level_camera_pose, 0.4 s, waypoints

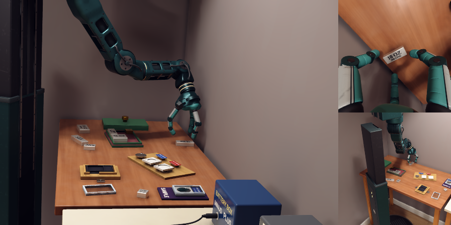R 100 479 1864, 0 100 0, -60 0 80, 78, tips 0 -48 153, 41 24 152, -41 24 153. Base. Camera 1393, 2 21 98, 100 -7 0
R525620716500600500440500580078t500500500i500500500m500500500 B500500500

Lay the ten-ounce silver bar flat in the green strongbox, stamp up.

R525629716500600500441500580079t500501500i501500500m499500500
